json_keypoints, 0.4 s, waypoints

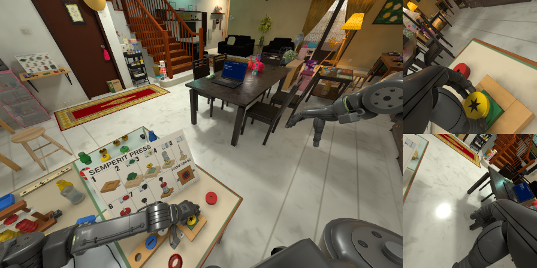R 331 -453 405, 0 0 -100, 100 0 0, 81, tips 13 -10 103, 18 89 104, 3 90 105, -11 90 102, -24 88 86. L 336 -59 51, -1 -3 -100, -33 94 -2, 41, tips 13 -14 104, 21 -67 106, 5 -67 105, -8 -36 47, -18 -35 43. Base. Camera 132 -32 686, 72 -27 -65, -35 -94 0
{"right": {"points": [331.1, -453.2, 524.8, 280.6, -453.1, 404.9, 381.2, -453.1, 404.7], "thumb": [12.5, -10.4, 103.3], "index": [17.8, 89.0, 104.3], "middle": [3.3, 89.6, 105.3], "ring": [-10.6, 89.9, 102.2], "little": [-23.6, 87.8, 85.8]}, "left": {"points": [337.4, -55.5, 171.4, 325.9, -30.2, 50.8, 346.1, -87.4, 52.1], "thumb": [13.0, -13.8, 104.3], "index": [20.8, -66.8, 105.7], "middle": [5.0, -67.1, 104.7], "ring": [-8.0, -35.6, 47.2], "little": [-18.1, -34.9, 42.9]}, "base": [0.0, 0.0, 0.000]}

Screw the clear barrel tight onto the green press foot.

{"right": {"points": [331.3, -453.0, 524.7, 280.8, -452.9, 404.8, 381.4, -452.9, 404.6]}, "left": {"points": [337.1, -56.2, 171.2, 324.2, -25.2, 50.6, 347.9, -92.4, 51.9], "thumb": [13.0, -6.8, 104.3], "index": [20.8, -71.8, 105.7], "middle": [5.1, -70.5, 104.7], "ring": [-8.0, -34.6, 50.3], "little": [-18.1, -33.9, 45.9]}}
